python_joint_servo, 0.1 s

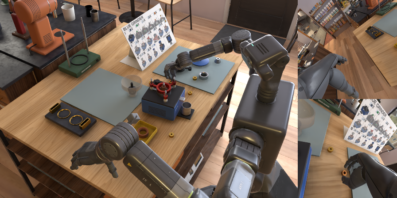R joints 88 63 -104 95 47 -61 82, 536 -411 48, 0 0 -100, 84 -54 0, 25, tips 15 27 124, 23 68 125, 6 67 125, -10 41 57, -22 41 53. L joints 11 109 18 93 107 -78 9, 398 486 409, 0 0 -100, -100 0 0, 96, tips 15 12 123, 21 -106 124, 4 -106 125, -13 -107 122, -28 -104 102. Torso joints 295. Base. Camera 27 858 1142, 34 -65 -68, -90 -44 -2
right.servo_j([1.528, 1.101, -1.812, 1.659, 0.826, -1.068, 1.424])
right.gripper.move(0.025)
right.move_thumb(0.015, 0.027, 0.124)
right.move_index(0.023, 0.068, 0.125)
right.move_middle(0.006, 0.067, 0.125)
right.move_ring(-0.010, 0.041, 0.057)
right.move_little(-0.022, 0.041, 0.053)
left.servo_j([0.195, 1.910, 0.314, 1.630, 1.862, -1.361, 0.162])
left.gripper.move(0.096)
left.move_thumb(0.015, 0.012, 0.123)
left.move_index(0.021, -0.106, 0.124)
left.move_middle(0.004, -0.106, 0.125)
left.move_ring(-0.013, -0.107, 0.122)
left.move_little(-0.028, -0.104, 0.102)
torso.move(0.295)
base.move(0.000, 0.000, 0.000)

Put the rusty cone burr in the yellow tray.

right.servo_j([1.617, 1.115, -1.808, 1.761, 0.876, -1.137, 1.374])
right.gripper.move(0.029)
right.move_thumb(0.015, 0.024, 0.125)
right.move_index(0.024, 0.069, 0.125)
right.move_middle(0.007, 0.069, 0.126)
right.move_ring(-0.010, 0.040, 0.062)
right.move_little(-0.021, 0.040, 0.058)
left.servo_j([0.195, 1.911, 0.315, 1.629, 1.863, -1.362, 0.161])
